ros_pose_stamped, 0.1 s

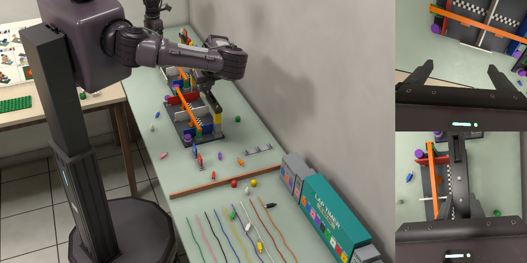R 482 -86 942, 15 37 -92, 93 -38 0, 31. L 548 347 973, 0 0 -100, -18 -98 0, 110. Base. Camera -514 -1220 1963, 49 59 -64, 75 -66 -3
right_pose: {position: {x: 0.4817, y: -0.0862, z: 0.9419}, orientation: {x: -0.812, y: -0.546, z: -0.169, w: 0.116}}
right_gripper: {position: 0.0306}
left_pose: {position: {x: 0.5482, y: 0.3472, z: 0.9732}, orientation: {x: 0.996, y: -0.091, z: 0.000, w: 0.001}}
left_gripper: {position: 0.1100}
base: {forward: 0.0000, left: 0.0000, turn_left: 0.000}

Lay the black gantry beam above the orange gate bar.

right_pose: {position: {x: 0.4815, y: -0.0862, z: 0.9342}, orientation: {x: -0.812, y: -0.546, z: -0.170, w: 0.116}}
right_gripper: {position: 0.0191}
left_pose: {position: {x: 0.5482, y: 0.3471, z: 0.9731}, orientation: {x: 0.996, y: -0.091, z: 0.000, w: 0.000}}
base: {forward: -0.0001, left: -0.0001, turn_left: 0.000}
